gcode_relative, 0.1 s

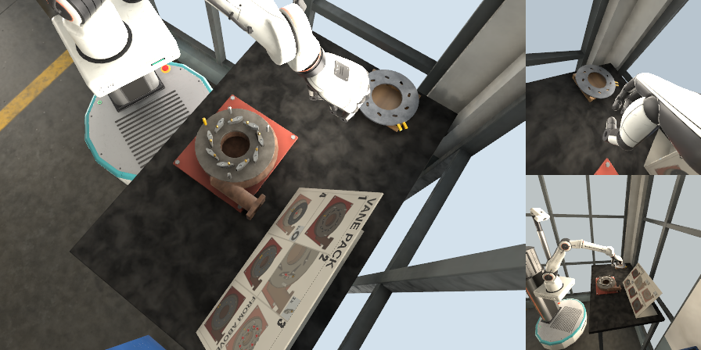R 652 405 106, -6 3 -100, 66 75 -1, 9, tips 25 45 155, 25 89 157, 9 62 105, -14 57 94, -30 56 84. Base. Camera 943 15 881, -27 17 -95, 54 84 0

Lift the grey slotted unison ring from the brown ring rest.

G91 G1 X4.1 Y23.1 Z-1.0 A-0.7 B-0.7 C-2.2 S9.2
